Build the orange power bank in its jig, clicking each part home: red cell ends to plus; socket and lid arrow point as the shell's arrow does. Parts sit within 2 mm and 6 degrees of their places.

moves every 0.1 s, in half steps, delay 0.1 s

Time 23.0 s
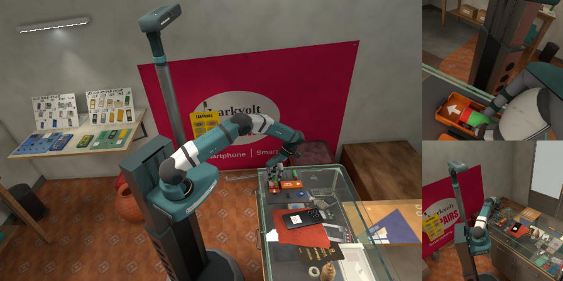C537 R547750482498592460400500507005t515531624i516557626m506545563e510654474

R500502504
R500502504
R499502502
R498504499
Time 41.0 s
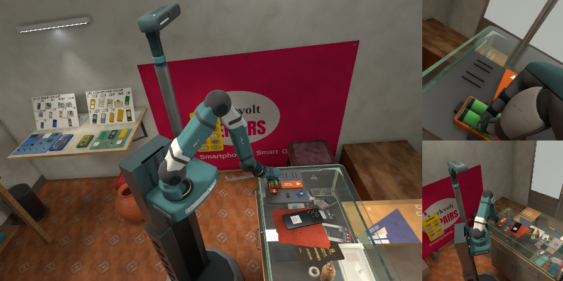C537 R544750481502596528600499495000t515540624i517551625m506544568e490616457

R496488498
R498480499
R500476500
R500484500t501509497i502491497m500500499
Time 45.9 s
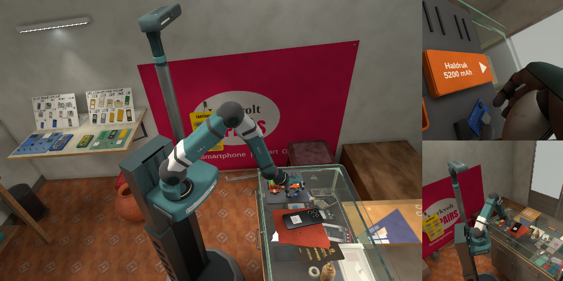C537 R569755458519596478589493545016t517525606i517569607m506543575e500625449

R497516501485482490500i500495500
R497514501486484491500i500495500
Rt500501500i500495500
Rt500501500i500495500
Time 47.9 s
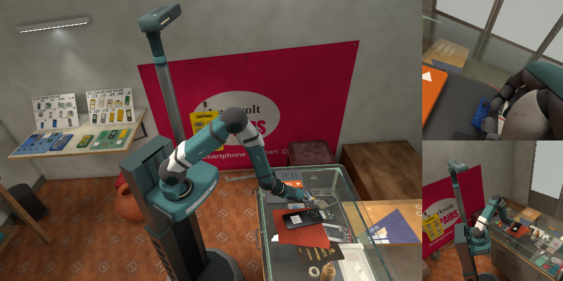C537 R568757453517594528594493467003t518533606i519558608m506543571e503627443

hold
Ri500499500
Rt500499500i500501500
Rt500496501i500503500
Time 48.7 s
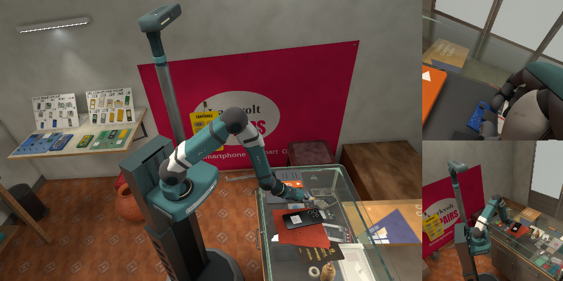C537 R568757453517595528594493468014t517526606i518566607m506543572e503627443

Rt500501500
R502498496495494502500t500502500
R503496495489490504500
R504496497490490502500
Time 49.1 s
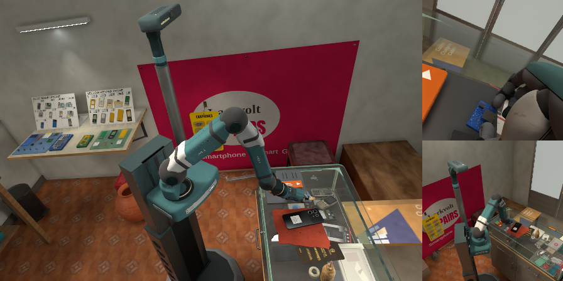C537 R568757452515596525595493471013t517527606i518566608m506543574e502627443

R501498498
hold
hold
R499502506497496501500t500504500i500495500
R498504513496492503500
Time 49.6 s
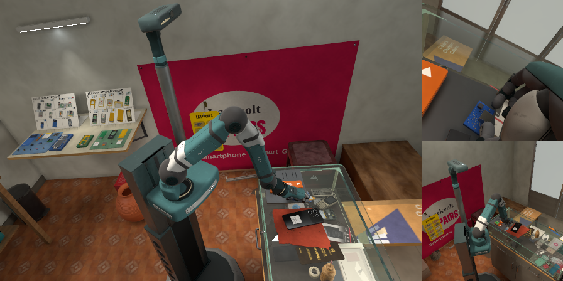C537 R568757452514596523596492473013t517527606i518566608m506543574e502627443

Rt500504500i500495500
R497500505t500503500i500495500
Ri500495500
R500500500501502498500t500502500i501495500
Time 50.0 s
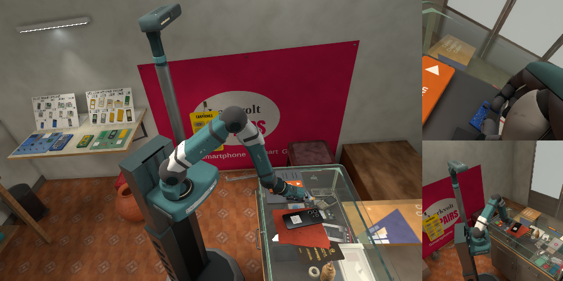C537 R568757453512597522597493477005t517532606i518560608m506543574e502627444

R500500496508510497500t500503500
R498500490518520495500t500500499i500498499
R499502493515516496500m500500499
R500502496m500500498
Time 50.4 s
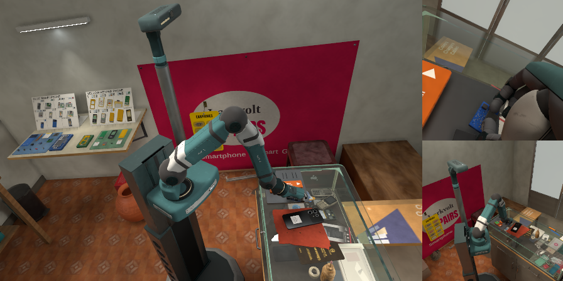C537 R568757453517595528594493468004t517532607i518558609m506543574e503627443

Rt500502499i500498499
R500500500500500500500
Rt500501500m500500499
Ri500499500
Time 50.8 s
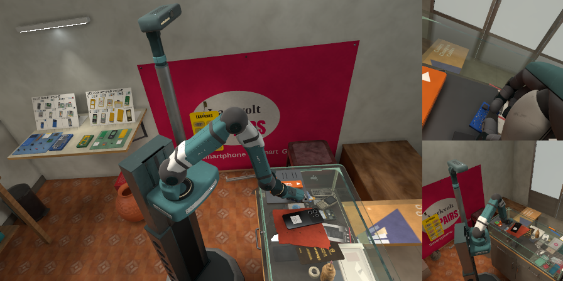C537 R568757453517594529594493467003t517533606i518558608m506543572e503627443

R501498498t500498500i500501500m500500501
Rt500496500i500503500m500500501
Rt499494500i499505500
Rt500495501i499508500m500500501
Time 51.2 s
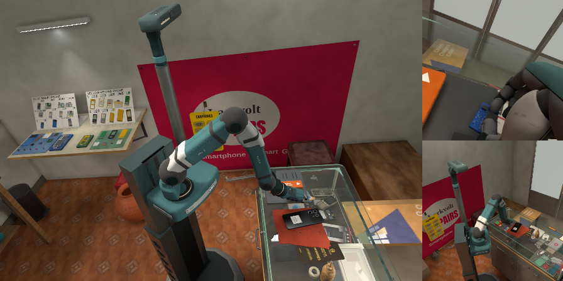C537 R568757452517594529594493466007t517530606i518560608m506543572e503627443

Rt500498500
Ri500504499m500500502
hold
R497500501505506498500t500501500
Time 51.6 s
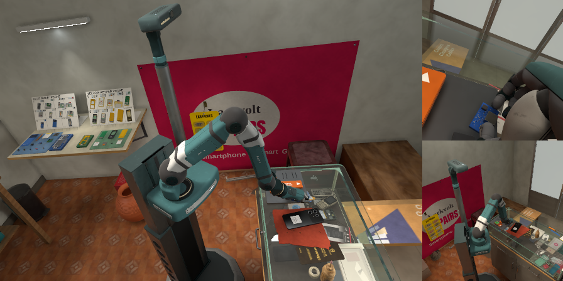C537 R568757452517594529594493467013t517527606i517567608m506543574e503627443

R496498500511510496500
R496498500508508497500
hold
hold
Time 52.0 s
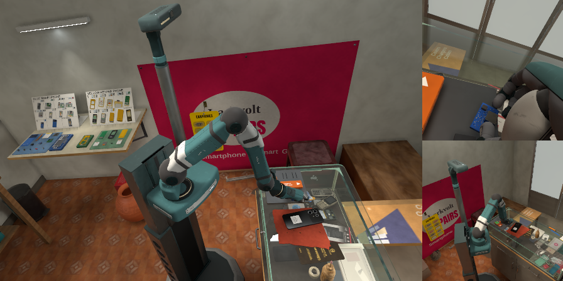C537 R568757453520593532592493462013t517527607i518567607m506543574e503627443

R501504498t500505500i500495500
R501506498497498501500
hold
R500502500t500502500i500495500
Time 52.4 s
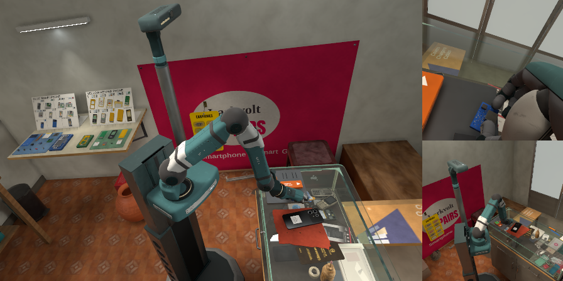C537 R568757452520593531593493463007t517531606i518563608m506543574e503628443

Ri500495500
Rt500501500i501495500
Rt500502500i500497500
Ri500501500
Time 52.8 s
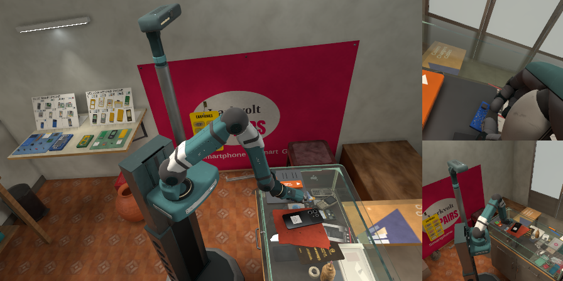C537 R568758452520593531593493463003t518533606i518559608m506543574e503628443

Rt500501499i500498499m500501499
Rt500502499i501496498m500500497
Rt500501499
Rt500503499i501495498m500500497
Rt500502499i500496499m500500497
Rt500501499i500497499m500500497
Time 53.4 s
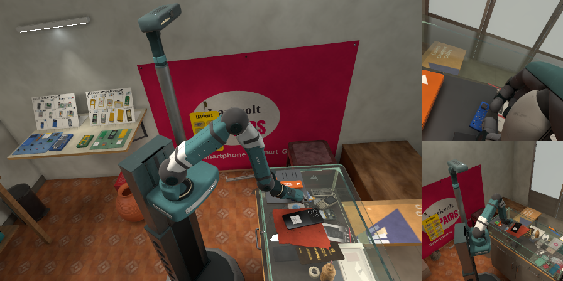C537 R568758452520593531593493463003t518533606i518558608m506543570e503628443

Rm500500497
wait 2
R500500500
R500494500
R497478501
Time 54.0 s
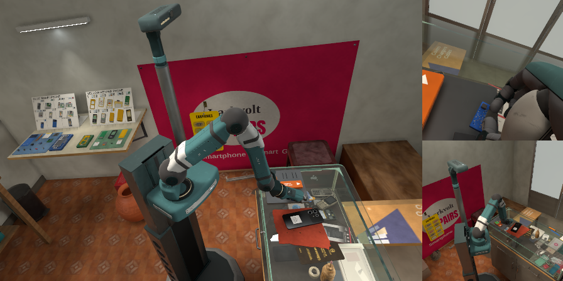C537 R568758452520593531593493463003t518533606i518558608m506543567e503628443

R489464508498496499500
R463466527491484496500
R436480547484472492500
R420492562480464491500
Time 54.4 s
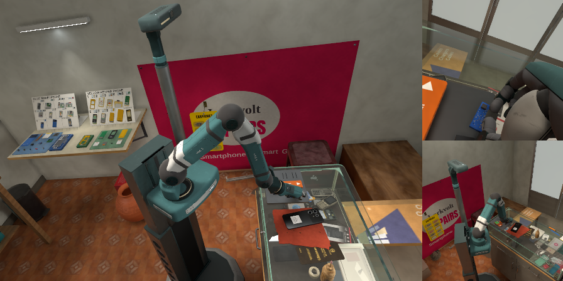C537 R563752456519594529595490470003t518533606i518558608m506543567e498622445

R419498563482464491500
R433502552486470493500
R452504539489478495500t500502499i501496498
R475504524495488497500m500501499
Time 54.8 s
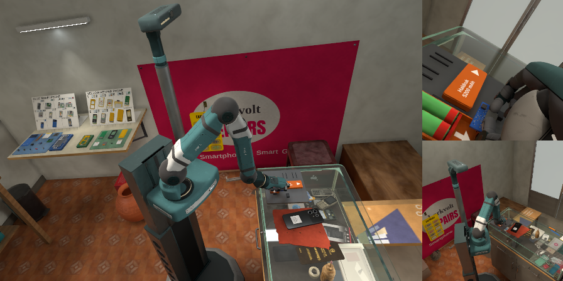C537 R547751467519596521598481495003t518533606i518558608m506543567e495620451

Rt500501499i501497498
hold
Ri500497499m500500501
hold
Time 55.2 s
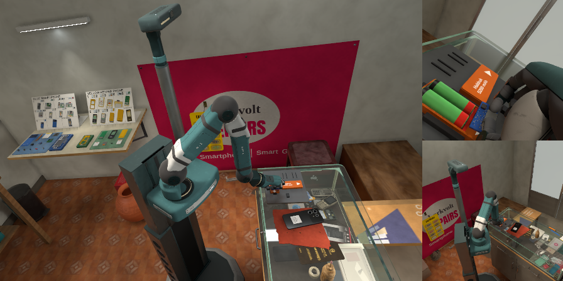C537 R546752468519596520598481497003t518533606i519558608m506544567e495620452

R500500500
R500504500502502501500
R498510499504504502500
R498514499505504503500
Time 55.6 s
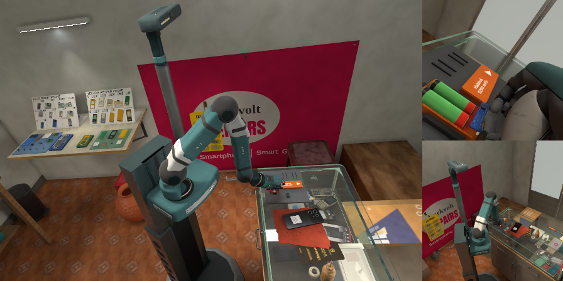C537 R546752468519596521598482496003t518533606i518558608m506544567e496621452

R498512499
R498508499
R497504496500500500500
R497502496
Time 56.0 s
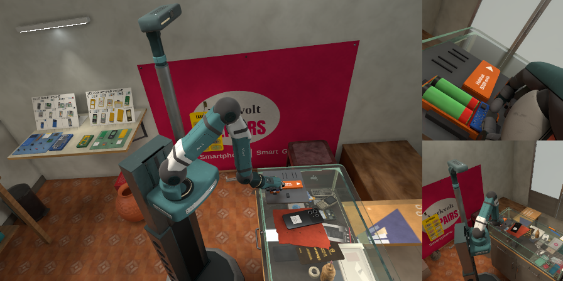C537 R546755468518596523598483494003t518533606i518559608m506544567e498622452

R495500496
R497500496498500504500
R499502497498500508500
R501504498498502513500
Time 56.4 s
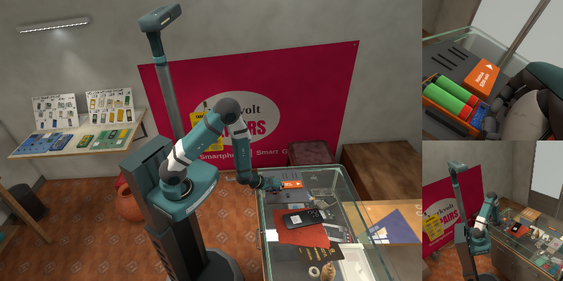C537 R545755467517596522599484494003t518533606i518559608m506544567e497622452

R502504501499502515500
R502504501498502513500
R502504501498500508500
R502504501499500506500
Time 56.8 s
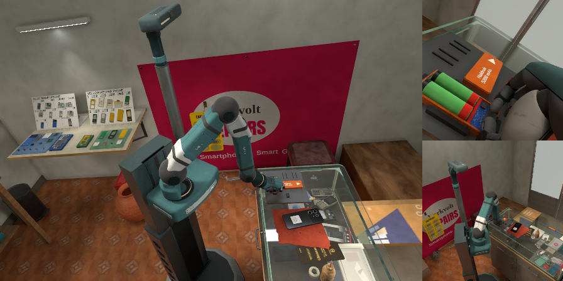C537 R545756468508597521600493493003t518533606i518559609m506544567e496621452

hold
hold
hold
Rt500501500i500498499
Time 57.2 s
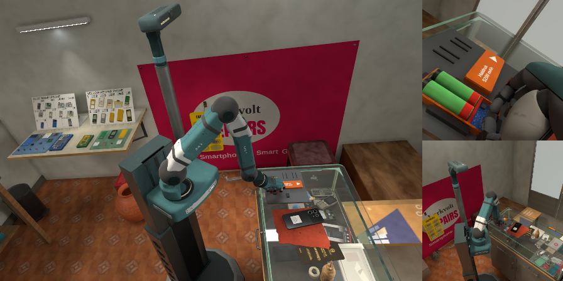C537 R545756468506598521600495493003t518533606i518559609m506544567e496621452

Rt501500500i500499500
Rt500497501i500502500
R500500500t500496500i500504500
hold
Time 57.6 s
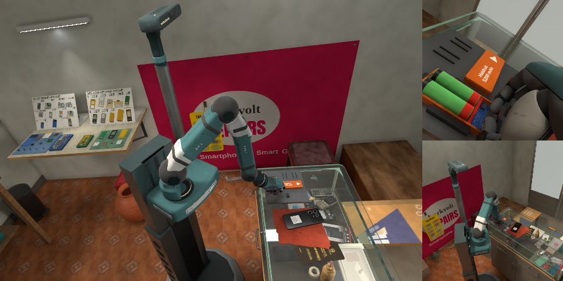C537 R545756468506598521600495493004t518533606i518559609m506544568e496620452

hold
hold
R500500500
R500498500
R500496500t500498501
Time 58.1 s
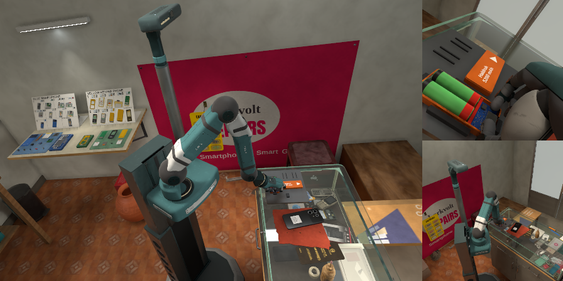C537 R545756468506598521600495493009t518530606i518562609m506544568e496620452

R499494502
R499492502t500501500i500501499m500499503
Rt500502500m500499505
Rm500500505
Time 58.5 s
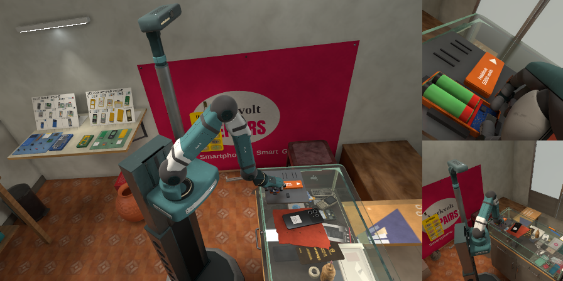C537 R545755468506598521600495493009t518530606i518563608m506543570e495619452

R498500499m500500504
hold
hold
Rt500505500i500495500
hold
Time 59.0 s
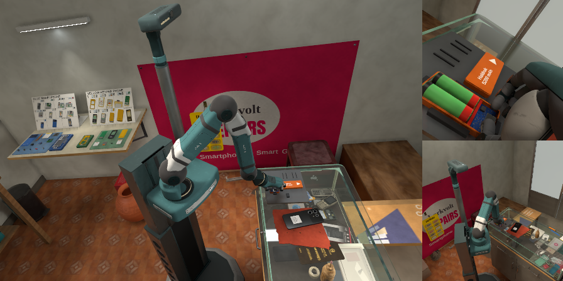C537 R545755468506598521600495493007t518531607i518563608m506543574e495619452

R500502500i500495500
Ri501495500
Ri501495500
Rt500497500i501495500
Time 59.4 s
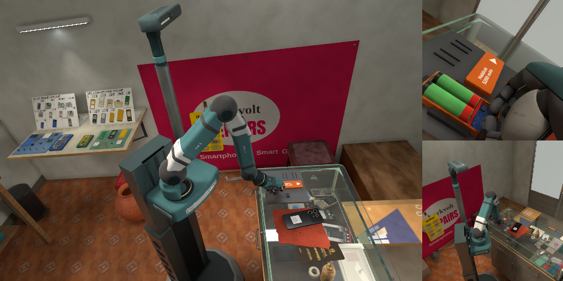C537 R545755468506598521600495493000t518536607i519556608m506543574e495620452

Rt500496500i500495500
Rt500500499i500499499
Rt500505498i500498498m500500498
Rt500505500i500498500m500500501
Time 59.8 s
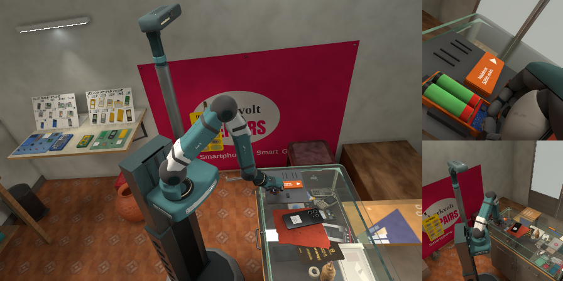C537 R545755468506598521600495493000t518535606i519553607m506543574e495620452

Rt500504501m500500501
Rt500503501
Rt500504500
Rt500505500
Rt500501499i500498499
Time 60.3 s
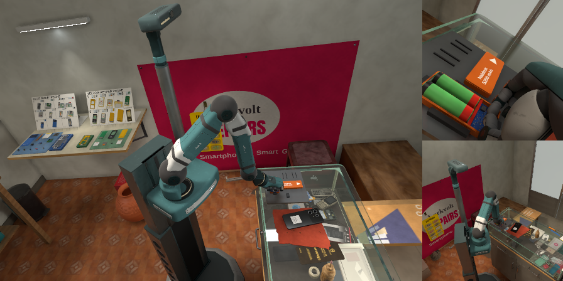C537 R545755468506598521600495493000t518540607i519552609m506543574e495620452

R500502500t500501498i501497498m500500498
R500504500t500501498m500500497
R500510500m500500497
R500514500m500500497
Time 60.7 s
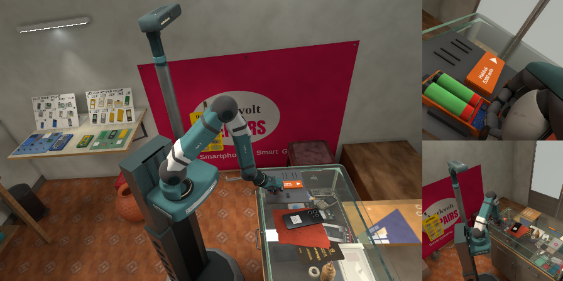C537 R545756468506598521600495493000t517540605i520551608m506543572e496620452

R500516500t500503499i500497498m500500497
R500518500t501506498i501494497m500500497
R500518500t501507498i501493497m500500497
R500518500m500500497
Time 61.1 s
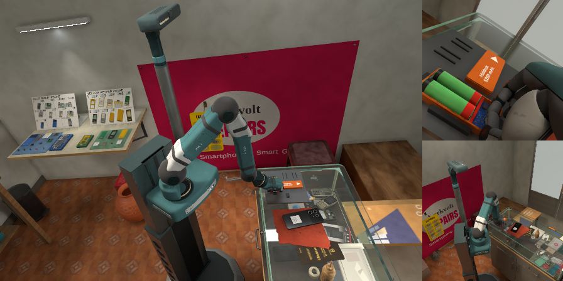C537 R545756468507598521600494493000t518540604i520550606m507543568e496621452

Rm500500497
R501514503m500500497
R501506503
R499494502
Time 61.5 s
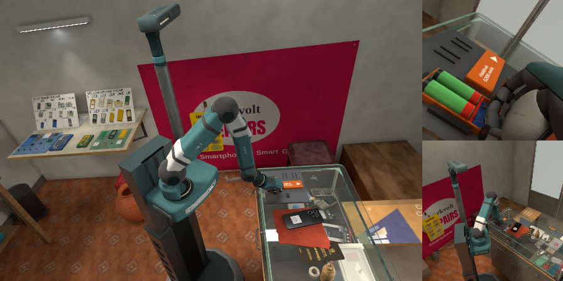C537 R545756468507598521600495493000t518540605i520550607m507543565e496621452

R499480502m500501498
R499464502
R498452499
R500460500t501506497m500501499
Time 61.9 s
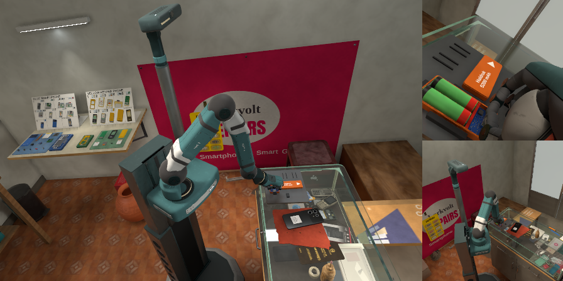C537 R545749468506598521600495493000t518541606i520550608m507544563e491616451

R502478501
hold
hold
Rt501504498i500495497m500501499
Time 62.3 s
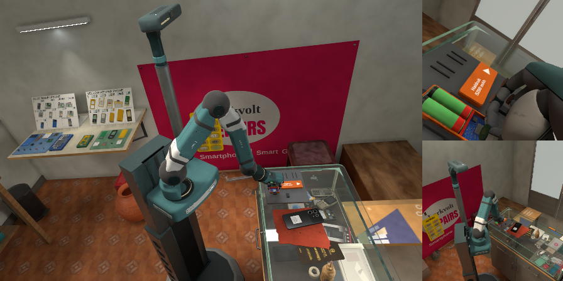C537 R545747468506598521600495493000t518541606i520550608m507545562e488614451

Rt501503499i500497499
Rt501496506i498508510m500500501
Rt499474518i495532519m500499505
Rt497456518i496548515m500498509
Rt496456511i497546505m500500508
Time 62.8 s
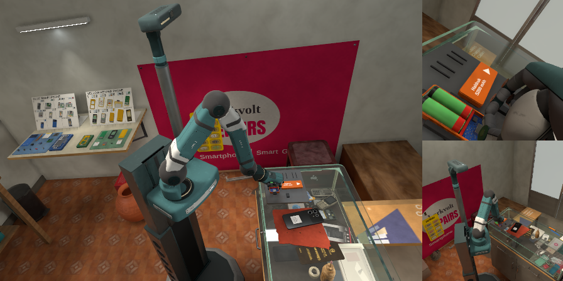C537 R545747468506598521600495493014t518528618i517569624m507545565e488614451

Rt500469501m500500506
Rt500485497i500511497m500500505
Rt500493498
hold
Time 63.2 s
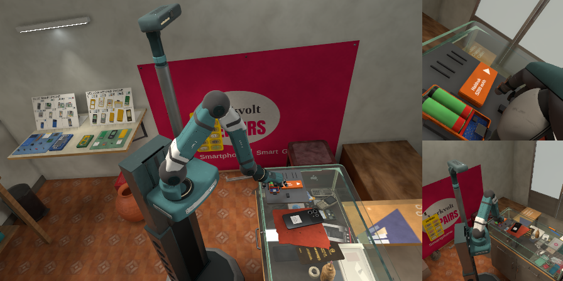C537 R545747468506598521600495493070t516489623i515603624m507544574e488614451

Rt499499500
R500496500498498499500t500514502i500492501
R505486503495492497500t500508502i500496501
R510478507487482494500t500504501i500501500
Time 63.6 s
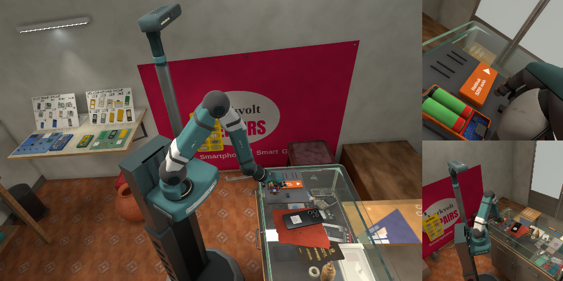C537 R545747468506598520600495494062t515494624i515597626m507544574e488613450

R521482512475466488500t500503500i500496499
R529492518463452480500
R534500523458446476500i500494499
R534502523457446475500t500503500i500500499
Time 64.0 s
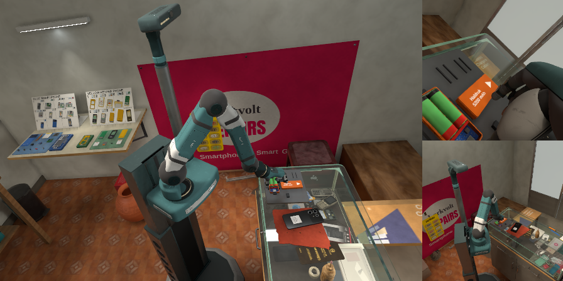C537 R550744470513599503597486522054t515499625i515590626m507544574e488613452

R534502523455446474500t500503499i500500499
R532502522453448473500t500503500
R533502520451448472500t500501500i500498500
R533504520452450471500t500501500i499500500
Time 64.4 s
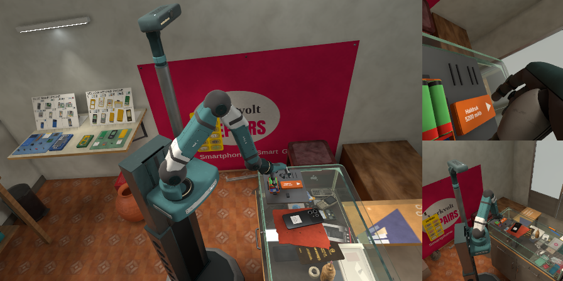C537 R558744473534592480578484561050t515502624i516590625m507544574e491617456

R531506519452452471500
R527508517457460473500i500501500
R518518513467470480500
R510524507481482489500
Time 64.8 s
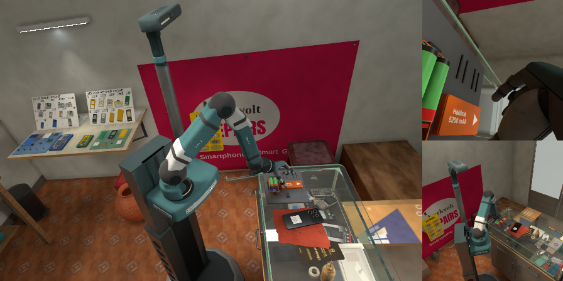C537 R565745477559574467553496585049t516503624i515590625m506544574e495622459

R504518502492492494500
hold
R498500499500500500500
hold
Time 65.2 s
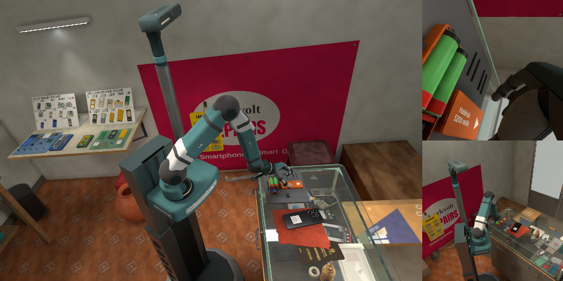C537 R566748477563570466548499588049t516503624i515590625m507544574e497624460

hold
R499512502t500505500i500495500
R499524502
R499532502i500495500
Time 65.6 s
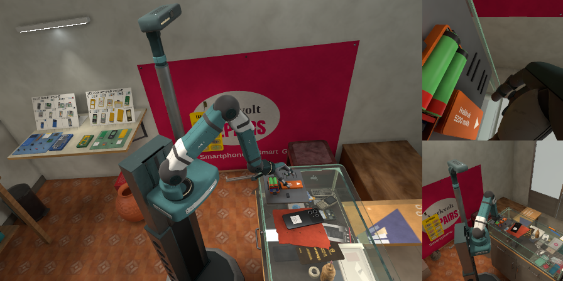C537 R566749477563570466548499588046t516505624i515588625m507544574e498626461

R500530500t500504500i500495500
R498520499t500504500i500495500
Rt500499500i500495500
Ri500495500
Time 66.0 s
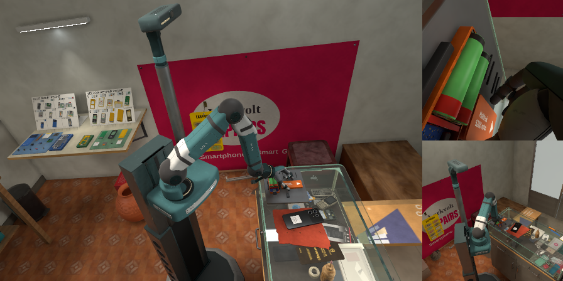C537 R566754477563570466548499588039t515509624i515582625m506544574e501629462

Ri500495500
Ri500495500
Ri500495500
Ri500495500
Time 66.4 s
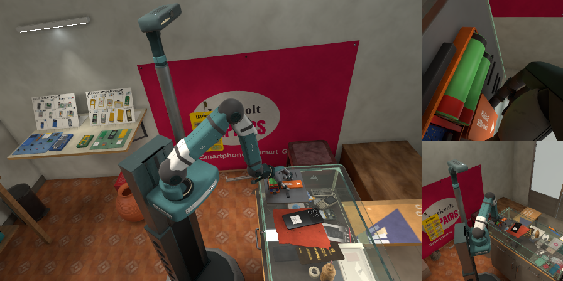C537 R566754477563570466548499588038t515507624i515575625m507544574e501629462

Ri500495500
Ri500495500
Rt500502500i500499500
Rt500506500i500497499m500499498
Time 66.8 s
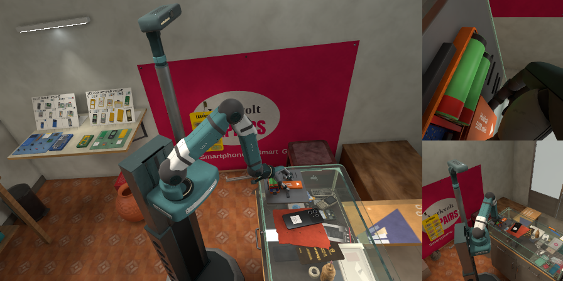C537 R566754477563570466548499588037t515506624i515572626m507544574e501629462

Rm500500497
Rt500506500i500496499
Ri500496500m500500497
Rm500500497
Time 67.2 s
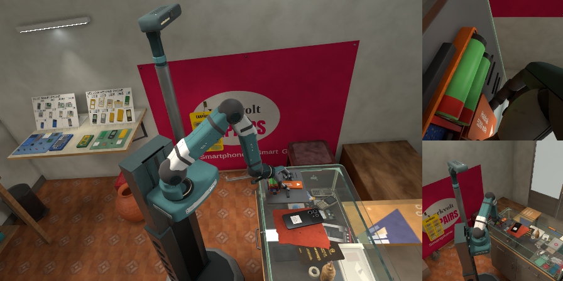C537 R566754477563570466548499588034t516509624i515571625m507544572e501629462

Ri501495500
R503498499506506507500t500504500m500500498
R508496497512512517500
R512496494518522526500
